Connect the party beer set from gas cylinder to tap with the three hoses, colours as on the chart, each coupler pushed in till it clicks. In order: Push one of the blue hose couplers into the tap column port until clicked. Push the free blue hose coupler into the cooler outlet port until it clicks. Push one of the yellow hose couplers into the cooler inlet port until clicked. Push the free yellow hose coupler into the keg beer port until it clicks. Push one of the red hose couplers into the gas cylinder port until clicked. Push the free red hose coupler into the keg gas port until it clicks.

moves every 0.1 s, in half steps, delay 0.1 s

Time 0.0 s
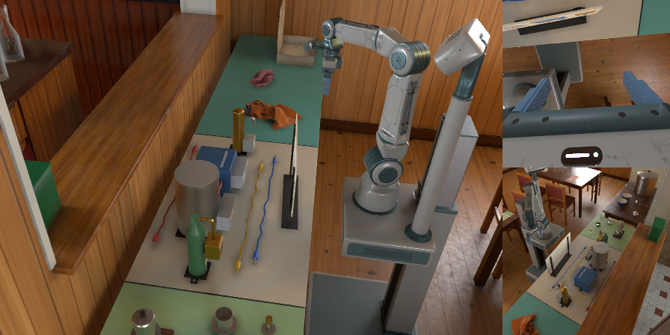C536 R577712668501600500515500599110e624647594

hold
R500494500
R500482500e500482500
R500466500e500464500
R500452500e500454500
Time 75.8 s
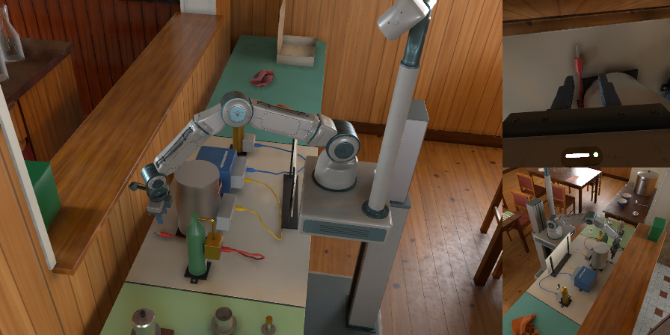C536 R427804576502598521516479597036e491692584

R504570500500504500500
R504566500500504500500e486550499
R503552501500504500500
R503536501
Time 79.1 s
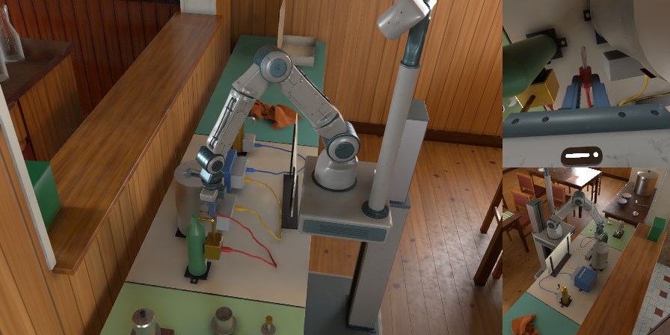C536 R480783559501600503525496597016e520650583

R585570491496490505500
R580574491498490504500
R569564493497490502500
R550548495498492501500
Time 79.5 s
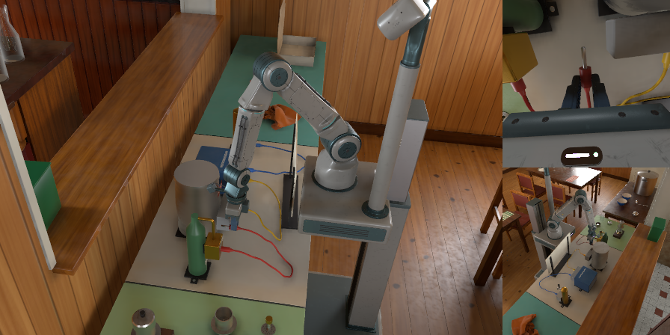C536 R495796557498600501518499598016e519652575

R529528498
R513512499500498500500
hold
hold
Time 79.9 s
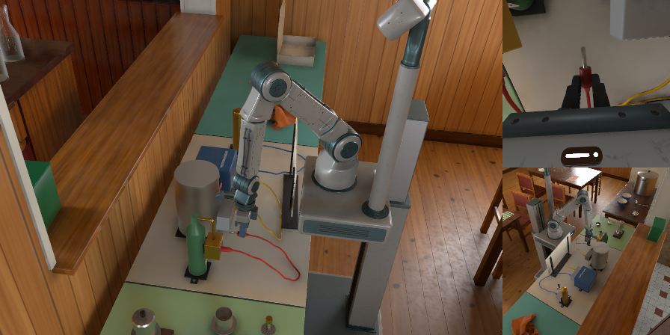C536 R500801557497600501515500599016e518656566

hold
R509500516501494497500
R519498538502488495500
R522498563501484497500
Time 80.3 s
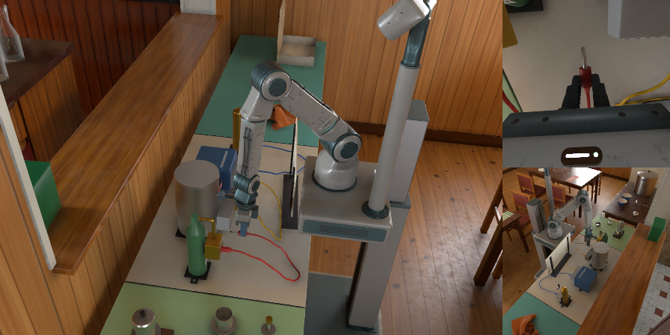C536 R502801559499600501512499599016e517656567

R520496576500482500500
R515496567499486503500
R508496551498492505500
R503498526
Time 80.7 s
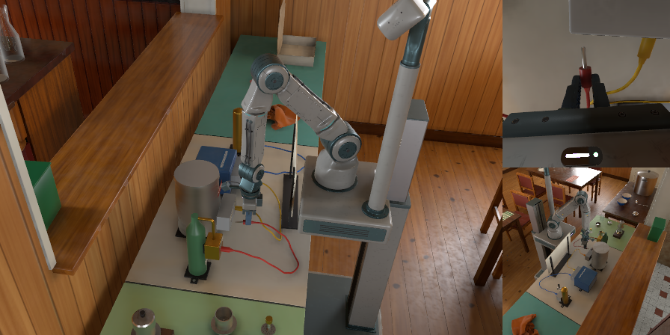C536 R505800574497600500501500600016e517654575

R499500507501498502500
hold
hold
R495508503500508500500
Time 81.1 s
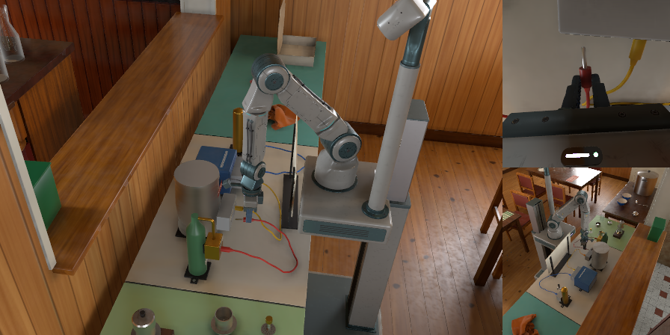C536 R505800575496600500500500600016e517654574

R490518506500514500500
R487522505500516500500
R487518505498516501500
R490510503498512501500
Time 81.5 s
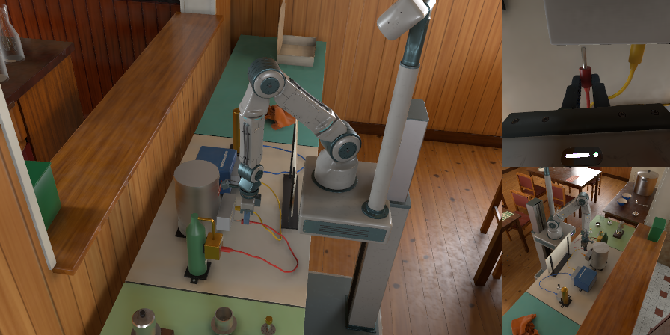C536 R503804576496600501510500600016e515656574

R489502501500508500500
R490498499
R491498500500502500500
R489500501
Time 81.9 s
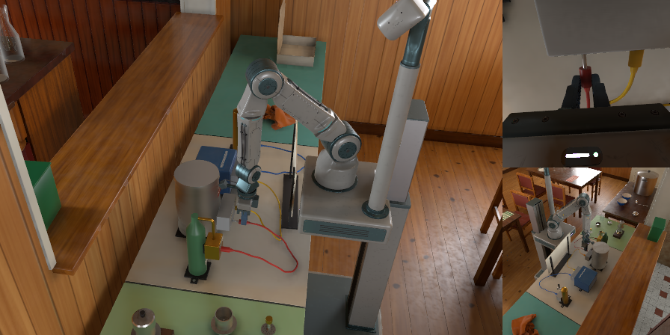C536 R501805576496600501515500599016e513658575

R488500502500502500500
hold
hold
R493500504
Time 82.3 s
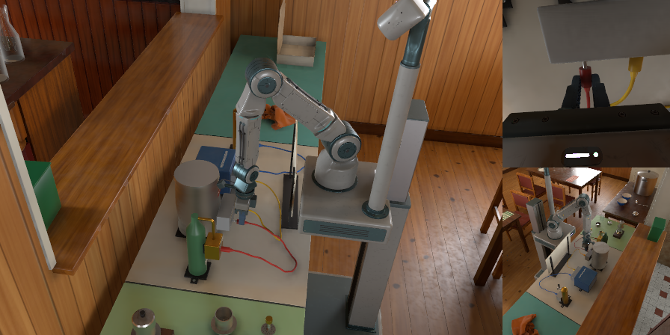C536 R499805576496600500515500599016e513658576

R489500504
hold
R490500503
hold
